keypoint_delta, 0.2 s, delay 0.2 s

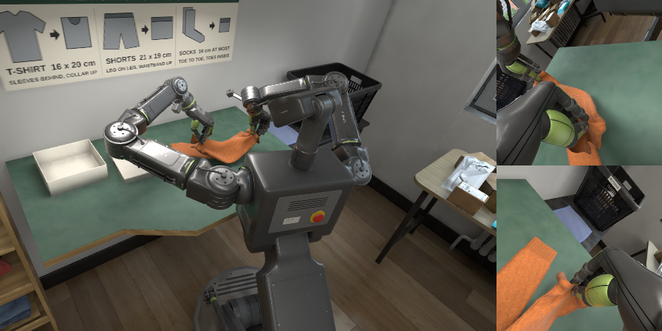R 136 702 1130, 0 100 0, 55 0 84, 0, tips 13 42 125, 21 53 126, 3 53 126, -13 47 121, -27 49 109. L -69 701 1017, 0 100 -1, -100 0 -3, 0, tips 17 -41 122, 22 -52 126, 3 -45 125, -13 -47 121, -27 -49 109. Base. Camera 820, 10 61 78, 99 -16 0

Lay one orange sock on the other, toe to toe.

R478540538499501502499501502t507541476i498476488m502487493r500500500l499501500 L478539538499501500499501500t503468482i496524487m502509494r500499500l500500500
